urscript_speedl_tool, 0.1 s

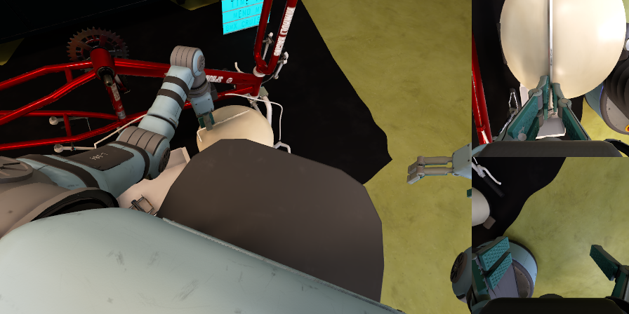R 475 563 197, 0 100 0, 94 0 -35, 120. L -86 652 424, 10 99 -8, 39 -11 -91, 5. Camera 1072, 0 90 43, 100 0 0

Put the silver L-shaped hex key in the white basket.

speedl(in_tool([0.000, 0.000, 0.000, 0.00, 0.00, 0.00]), a=5) # right
rq_move(0) # right
speedl(in_tool([-0.240, -0.054, -0.018, 0.25, 0.24, -0.04]), a=5) # left
rq_move(255) # left
